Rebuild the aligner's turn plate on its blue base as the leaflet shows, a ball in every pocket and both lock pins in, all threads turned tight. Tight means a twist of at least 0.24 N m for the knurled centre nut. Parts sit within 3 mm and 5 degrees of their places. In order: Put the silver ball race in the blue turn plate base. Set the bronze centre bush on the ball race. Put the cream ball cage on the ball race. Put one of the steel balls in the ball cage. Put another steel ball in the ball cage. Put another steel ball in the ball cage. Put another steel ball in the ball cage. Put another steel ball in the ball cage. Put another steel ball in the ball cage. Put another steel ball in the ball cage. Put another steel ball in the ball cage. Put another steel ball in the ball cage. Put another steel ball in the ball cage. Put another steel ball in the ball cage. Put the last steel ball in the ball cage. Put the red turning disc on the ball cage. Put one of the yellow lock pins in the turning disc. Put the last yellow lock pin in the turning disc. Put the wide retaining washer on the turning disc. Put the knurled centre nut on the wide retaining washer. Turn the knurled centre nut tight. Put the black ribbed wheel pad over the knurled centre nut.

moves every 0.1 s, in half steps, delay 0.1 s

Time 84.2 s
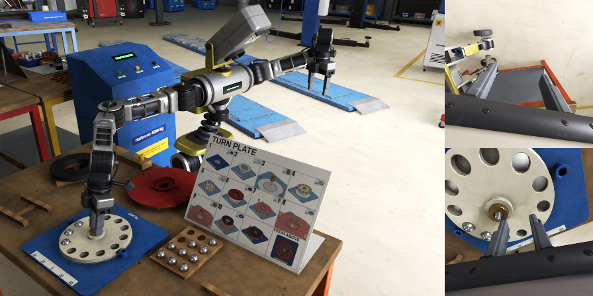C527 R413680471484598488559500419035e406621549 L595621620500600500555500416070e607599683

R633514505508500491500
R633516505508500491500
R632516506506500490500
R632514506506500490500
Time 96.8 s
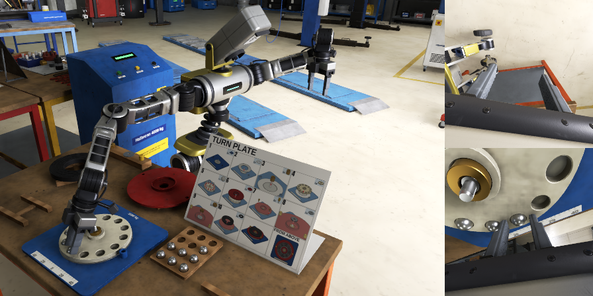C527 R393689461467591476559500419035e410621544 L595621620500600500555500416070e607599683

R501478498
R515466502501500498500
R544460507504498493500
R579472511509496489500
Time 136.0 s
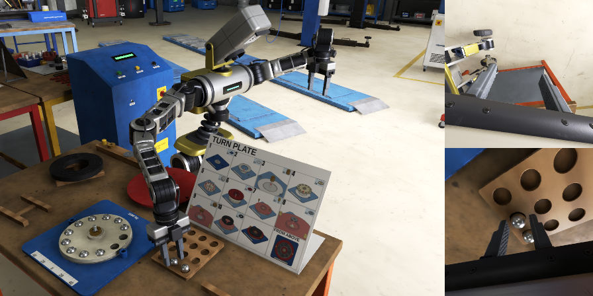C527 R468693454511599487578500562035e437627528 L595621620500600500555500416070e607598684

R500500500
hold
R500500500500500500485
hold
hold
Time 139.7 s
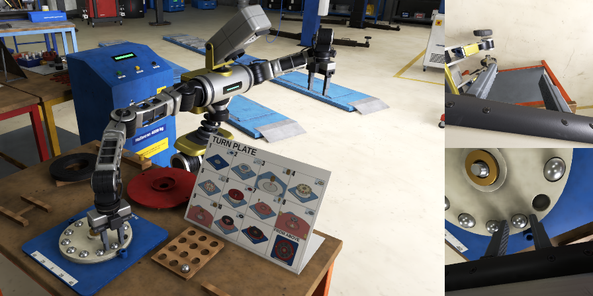C527 R423689466500600500578500562035e419623537 L595621620500600500555500416070e607598684

R542460487495508497500
R574478475491514495500
R599502467489520491500
R611514462487522490500
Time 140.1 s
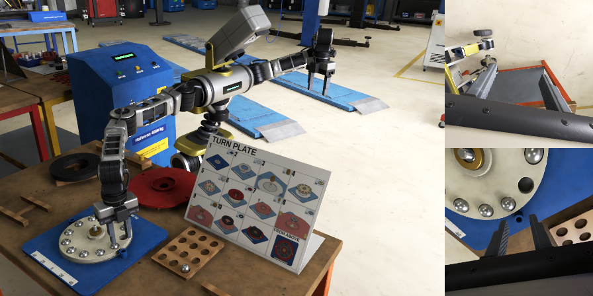C527 R432682463502600496582500558035e420622537 L595621620500600500555500416070e607598684

R612514461486522492500
R611512460483520493500e547506474
R610512461483520493500e552504474
R600510465485520494500e551504479
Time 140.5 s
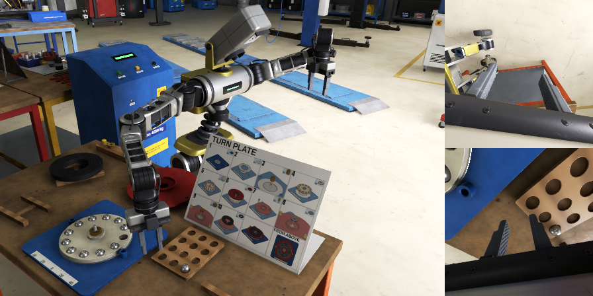C527 R456685455507599485590500544035e429624531 L595621620500600500555500416070e607598684

R589508470487518495500
R564506477490512497500
R540504486495508497500
R517502494497504498500
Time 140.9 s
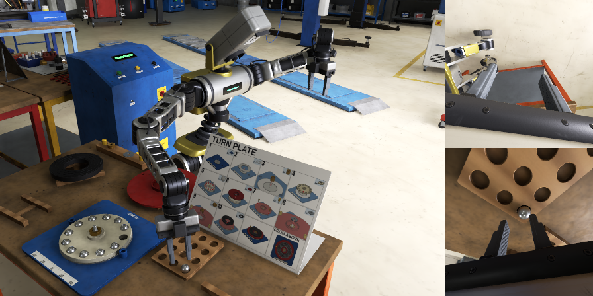C527 R475686448508597475595501532035e440625527 L595621620500600500555500416070e607599684

hold
R498500499
hold
hold
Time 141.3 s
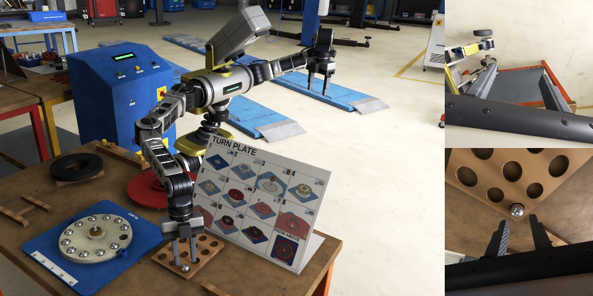C527 R477687447508596474595500530035e442626527 L595621620500600500555500416070e607598684

R498514499
R498528496
R499532497
R501528498
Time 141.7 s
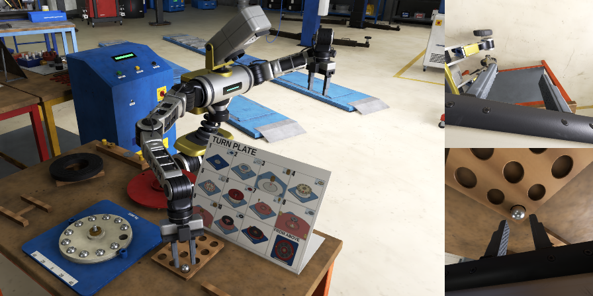C527 R476690447508596474595500530035e442627526 L595621620500600500555500416070e607599684

R500518500
hold
hold
hold
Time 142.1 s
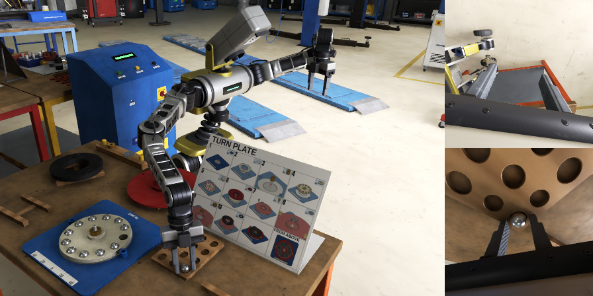C527 R476694447508596474595500530035e443628526 L595621620500600500555500416070e607599684

R500498500500500500485
hold
hold
R500500500500500500493
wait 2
R500494500
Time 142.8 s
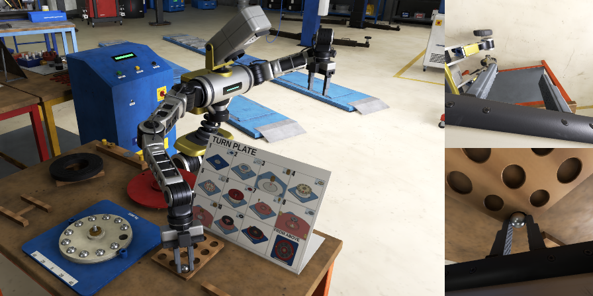C527 R476693447508596474595500530024e443628526 L595621620500600500555500416070e607599684

R500482500
R487468506502500501500
R468454519504500500500
R438456536510500503500
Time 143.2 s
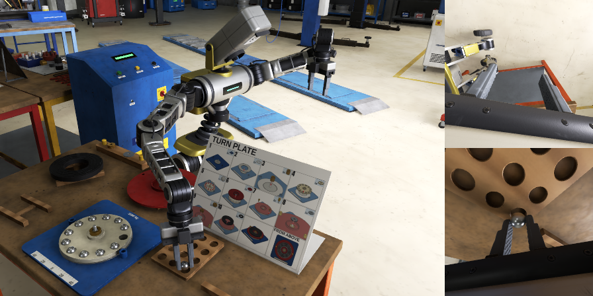C527 R476690447508596474595500530024e442627527 L595621620500600500555500416070e607599684

R406472555516500504500
R389488565518500505500
R381492570519500506500
R381490570519500506500
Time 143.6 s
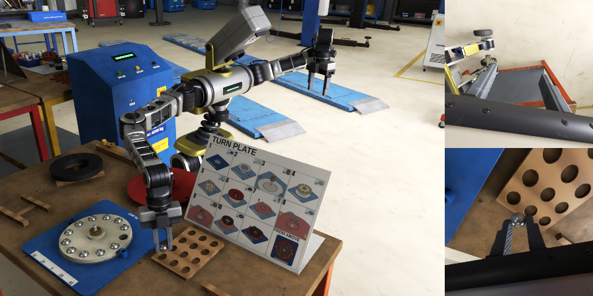C527 R458683458505598483595500530024e426623533 L595621620500600500555500416070e607599684

R381490570520500505500
R395504562518500505500
R420526547514500503500
R452536528510500503500
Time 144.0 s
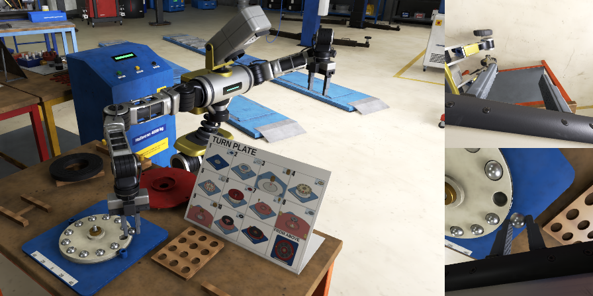C527 R433682472501600496595500530024e411621543 L595621620500600500555500416070e607599684

R480528511
R496518502
R500516500
R500512500
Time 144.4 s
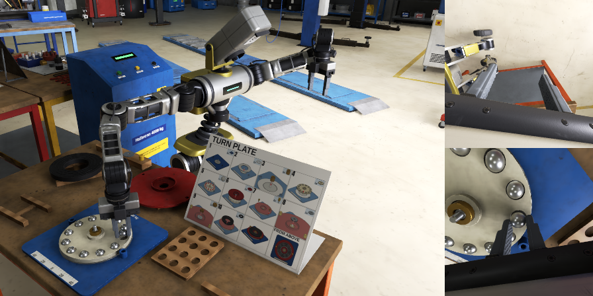C527 R427689476500600500595500530024e410621545 L595621620500600500555500416070e607599684

hold
hold
hold
R500500500500500500512
hold
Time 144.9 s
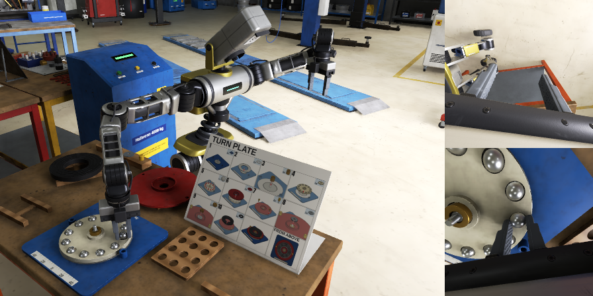C527 R427690476500600500595500530024e410621545 L595621620500600500555500416070e607599684

hold
hold
R501494498
R501480498
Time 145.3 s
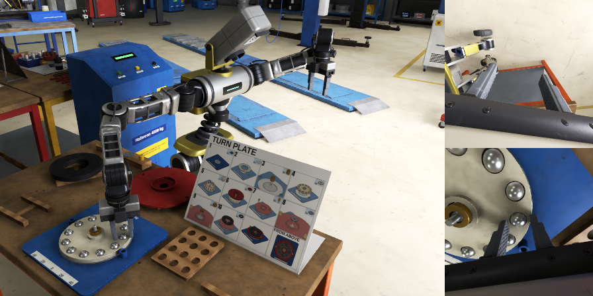C527 R427690476500600500595500530036e410621545 L595621620500600500555500416070e607599684

R507464508
R515452527
R530454552
R548470581500502500500e460496546 Le500498500
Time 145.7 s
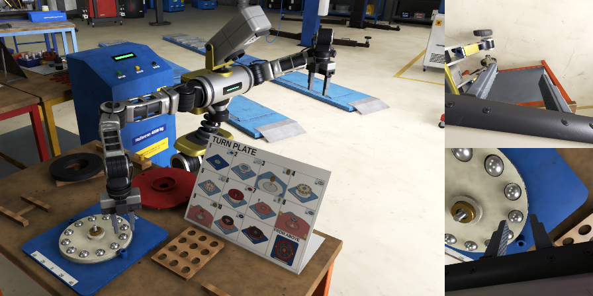C527 R429683478500600500595500530036e408620547 L595621620500600500555500416070e607599684

R559484598e460498551
R563488603501504498500e467496546
R562490602e473496540
R557490595
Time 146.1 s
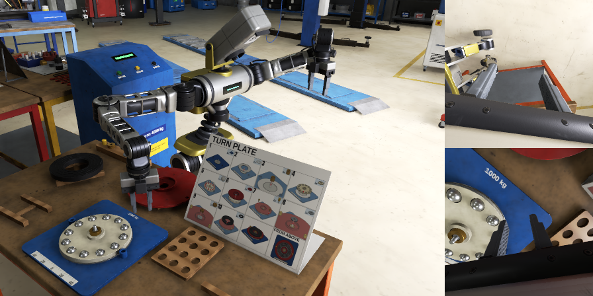C527 R440678497500600499596501529036e399618557 L595621620500600500555500416070e607598684

R546492577503502499500
R532494553
R518498529
R507500511
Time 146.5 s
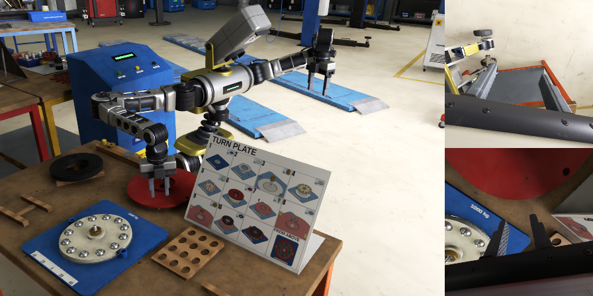C527 R450676514500600500596500527036e396617562 L595621620500600500555500416070e607598684

R502500504500500500500
hold
hold
B500500496
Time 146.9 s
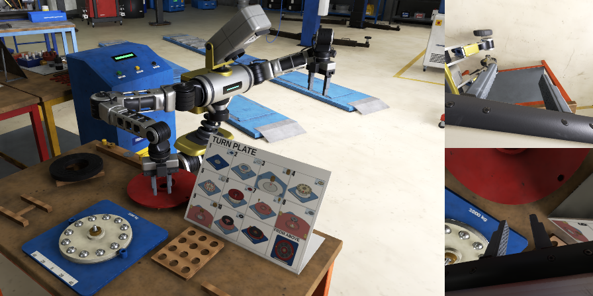C527 R451676515500600500596500527036e396617562 L595621620500600500555500416070e607598684

B500500485
B500500470
R498500499 B500500455
R496500500 L499500497 B500500443
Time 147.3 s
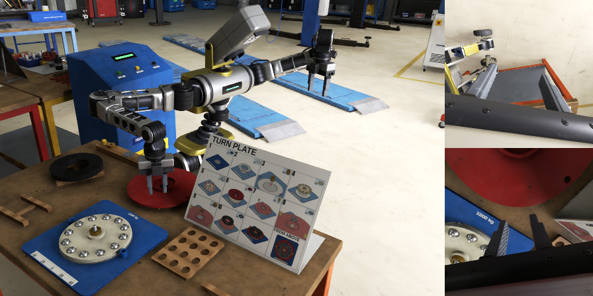C527 R445676517500600500597500523036e393617566 L594621616500600500551500414070e608598679

B500500434
L498500499 B500500430
R500502500500502500500 B500500430
B500500433
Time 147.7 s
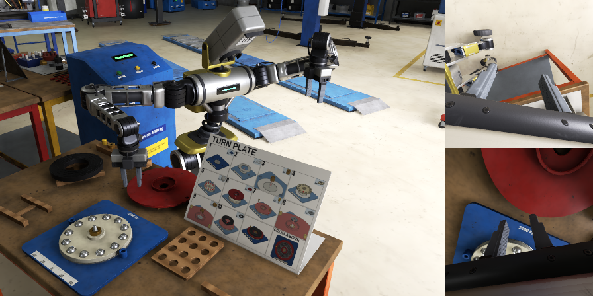C527 R421676528500600500600500504036e379617586 L586621596500600500534500406070e612598655

B500500440
B500500452
B500500466
R503498499 L502500501 B500500481
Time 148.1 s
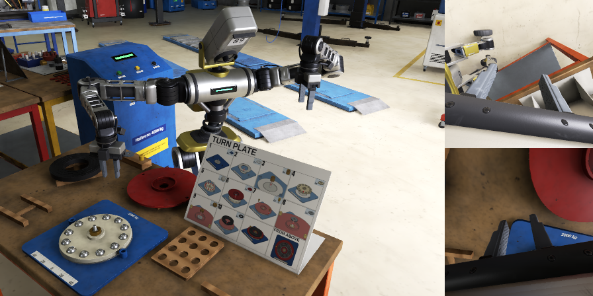C527 R400676542500600500599500485036e370617607 L575621580500600500517500401070e611598633

R503498499500498500500
R504500498 L502500501
R501500498 L502500501
hold
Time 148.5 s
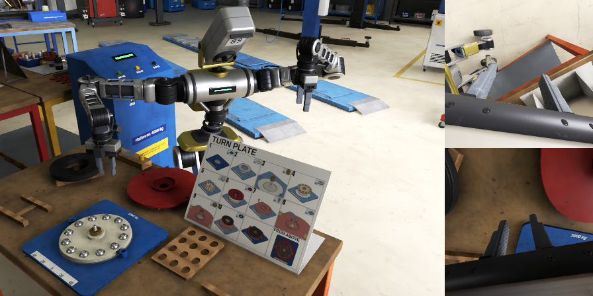C527 R397676545500600500599500483036e368617611 L573621577500600500513500401070e611598629

hold
hold
hold
R517500503500500500540
R541500505500500500540
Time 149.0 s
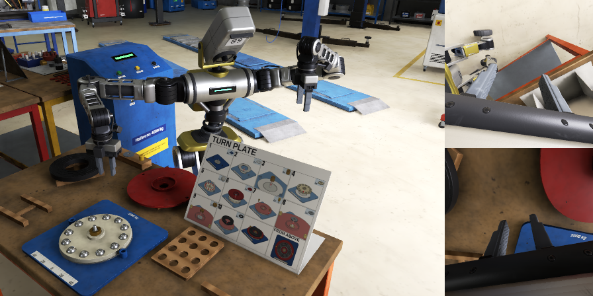C527 R398676545500600500598500483036e368617611 L573621577500600500513500401070e611598629

R577502510500500500540
R605504514500500500538
R624504518
R630502519
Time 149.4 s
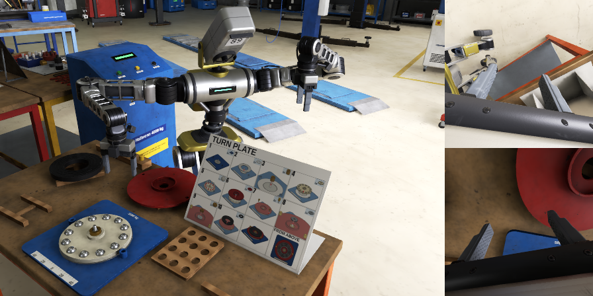C527 R412676547500600500599500483106e369617604 L573621577500600500513500401070e611598629

R627502520
R616502515
R585502512
R555502508
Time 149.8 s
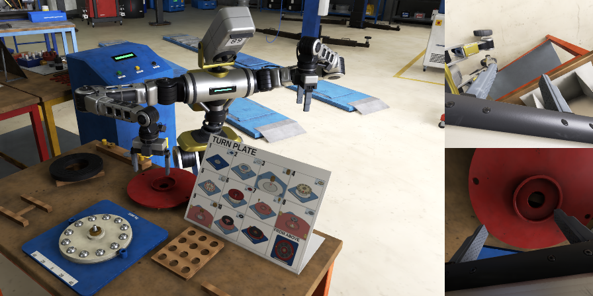C527 R439677550499600500599501483110e375620583 L573621577500600500513500401070e611598629

R526500503
R509500500
hold
hold
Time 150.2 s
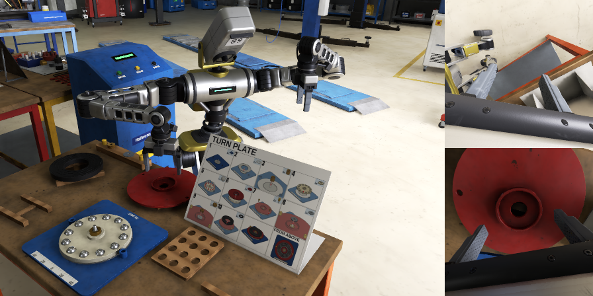C527 R447677552500600500599500483110e379622576 L573621577500600500513500401070e611598629

R498514499
R498530499
R498548499
R500558500
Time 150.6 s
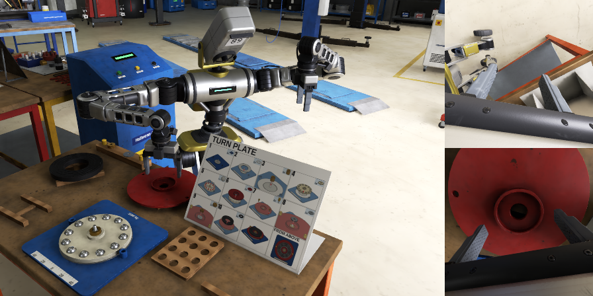C527 R447681551500600500599500483110e379622576 L573621577500600500513500401070e611598629

R500550500
R500532500
R500514500
R500504500
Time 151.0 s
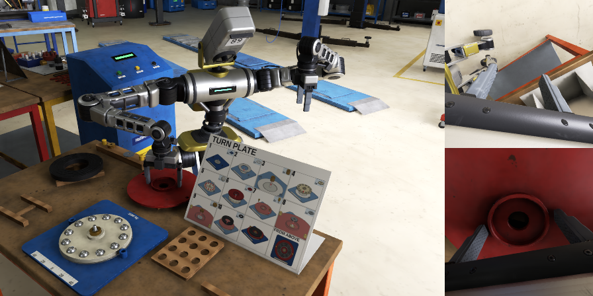C527 R447691551500600500599500483110e380624576 L573621577500600500513500401070e611598629

hold
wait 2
R500500500500500500460
R500500500500500500460
R500500500500500500460
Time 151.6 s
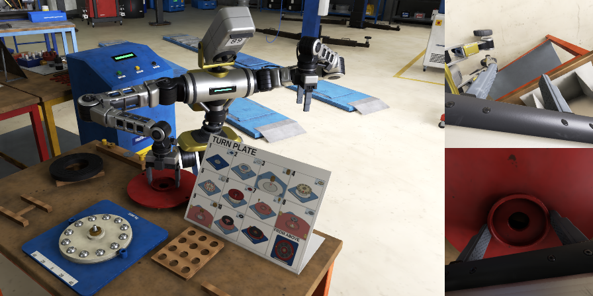C527 R447691551500600500599500483094e380624576 L573621577500600500513500401070e611598629

R500500500500500500490
R500498500500500500490
R500486500500500500490
R499470497
R492450482
R481442464
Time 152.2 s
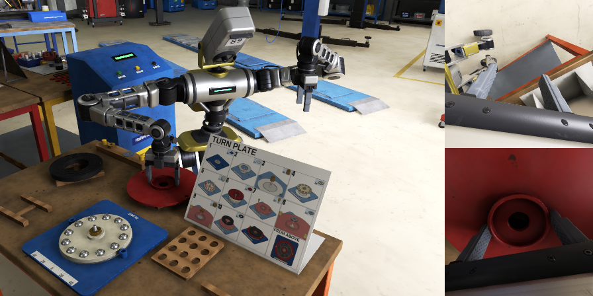C527 R446688551500600501599500483095e379624576 L573621577500600500513500401070e611598629

R467444437498498499500
R454460416
R447472403497498501500
R444478404499498502500
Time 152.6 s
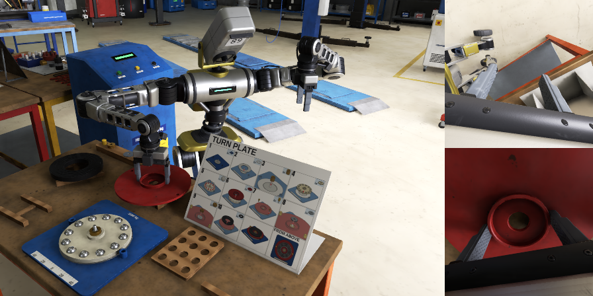C527 R438679536500600501599500485095e378622577 L573621577500600500513500401070e611598629

R447476403e513496477
R447476403497498501500e516496472
R447476403e521498468
R447476403497498501500e528502463
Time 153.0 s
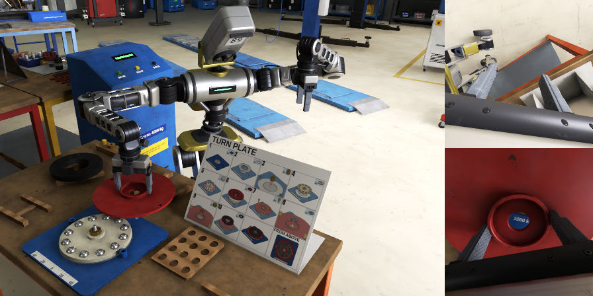C527 R426676515500600501599500487095e381622573 L573621577500600500513500401070e611598629

R447476403497498501500e535498455
R447476403497498501500e542494450
R448476406497498501500
R452476410
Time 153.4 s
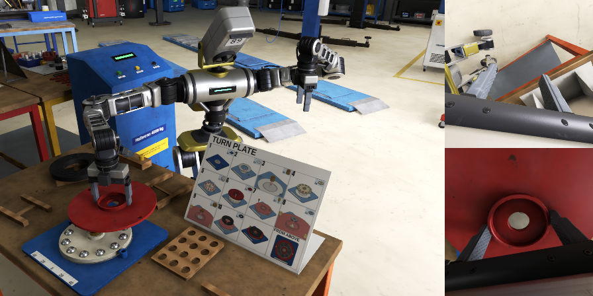C527 R413672492501600501599499490095e392622561 L573621577500600500513500401070e611598629

R460494422499498502500
R468516438
R481536464
R494540487
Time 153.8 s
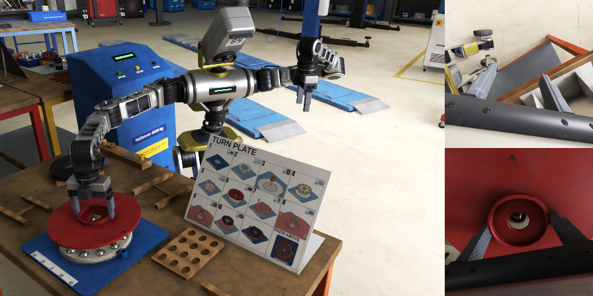C527 R406675480501600501600499491095e403622552 L573621577500600500513500401070e611598629

R501526498
hold
hold
hold
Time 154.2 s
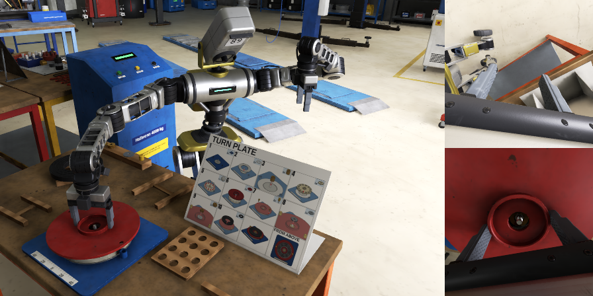C527 R405681479500600501600500490095e405625551 L573621577500600500513500401070e611598629

hold
hold
hold
R502488501
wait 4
R501492503
R501496503
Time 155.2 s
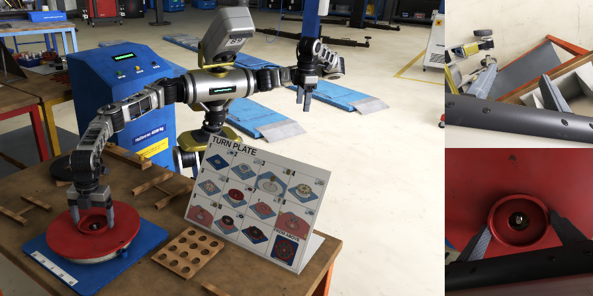C527 R405681479500600500600500490095e405624551 L573621577500600500513500401070e611598629

R501500503
R502502501
R502502501
R502502501
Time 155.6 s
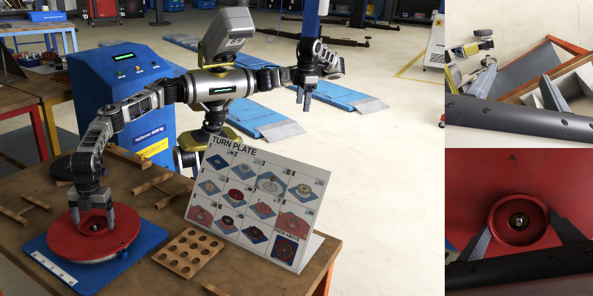C527 R405683479500600500600500490095e405625551 L573621577500600500513500401070e611598629

R501502503
R501500503
hold
R502492501
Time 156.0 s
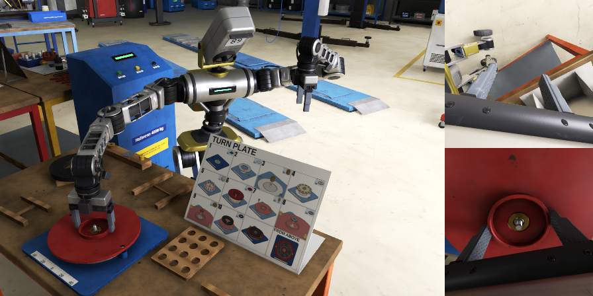C527 R405685479500600500600500490095e405626551 L573621577500600500513500401070e611598629

hold
hold
hold
R502498501498500499510
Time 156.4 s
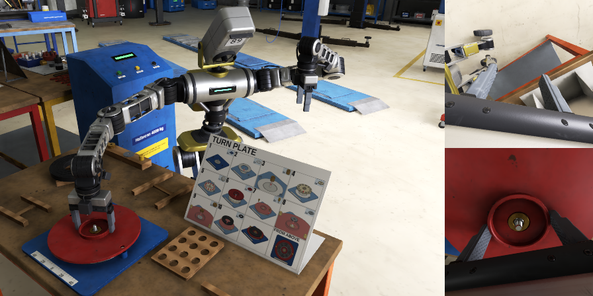C527 R406685479500600500600500490095e405626551 L573621577500600500513500401070e611598629

hold
hold
hold
R497496501
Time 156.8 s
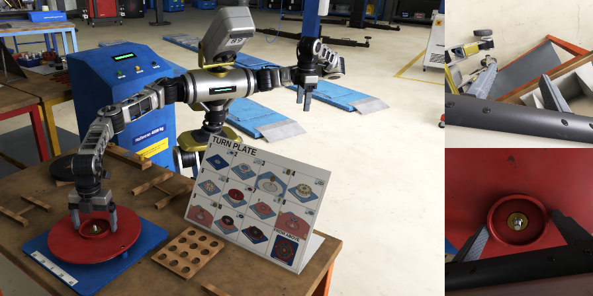C527 R406685479500600499600499490105e405626551 L573621577500600500513500401070e611598629

R499480502
R504460509502492501500
R516446525502474501500
R531444543499450502500
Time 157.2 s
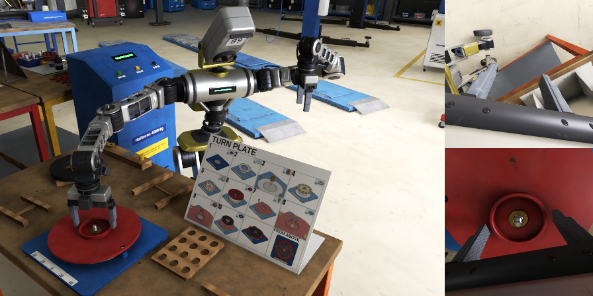C527 R406681480500600500600500493105e404624552 L573621577500600500513500401070e611598629

R546456565500428500500
R556468580500412500500
R558472584501406498500
R560472585503406499500
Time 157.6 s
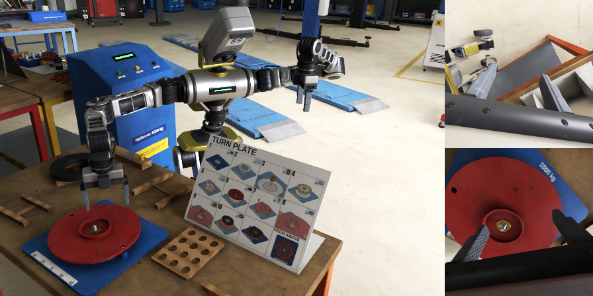C527 R417670495499600499587501549105e389621563 L573621577500600500513500401070e611598629

R560472585503406499500
R560472585503406499500
R560470585503406499500
R560470585502406501500
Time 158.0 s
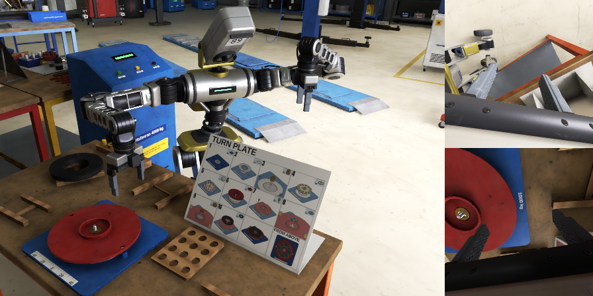C527 R428664510500600499544501590105e385621568 L573621577500600500513500401070e611598629

R560472585503406499500
R557472581503410499500e498488503 Le500500500
R555474577503414499500
R547478566503426499500
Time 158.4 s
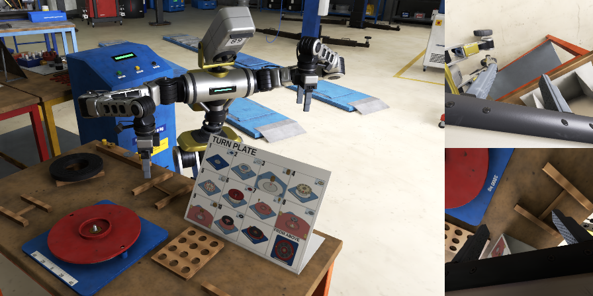C527 R440658528500600499477501597105e383619570 L573621577500600500513500401070e611598629

R533486547503448499500
R520492525500470500500
R510496510500486500500
hold
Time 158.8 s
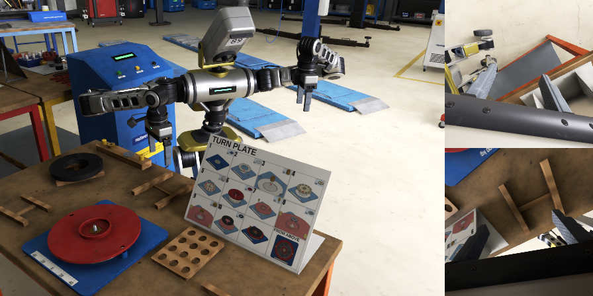C527 R448655539500600499439501580105e385618568 L573621577500600500513500401070e611598629

R500500500
hold
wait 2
R498502499
hold
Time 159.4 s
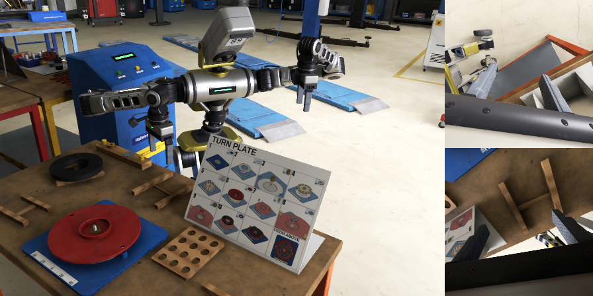C527 R448655539500600499439500579105e385618568 L573621577500600500513500401070e611598629

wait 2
B500500499
B500500495
B500500489
B500500483
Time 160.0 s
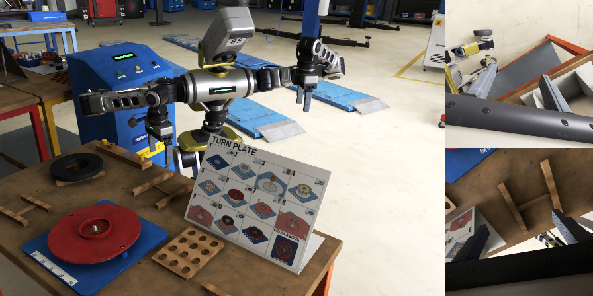C527 R447655539500600499439500580105e384618569 L573621577500600500513500401070e611598629

B500500477
B500500471
R498500499 L498500499 B500500465
B500500459
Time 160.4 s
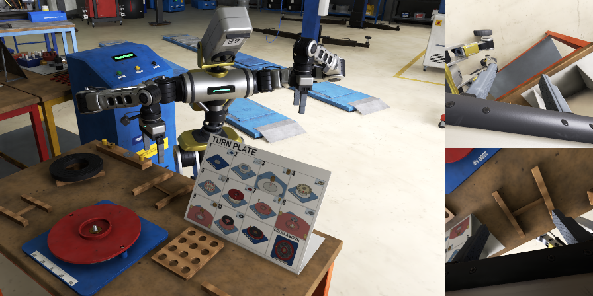C527 R440655542500600499445500583105e379618576 L568621571500600500506500400070e609598621

B500500453
B500500448
R499500502 B500500444
B500500440
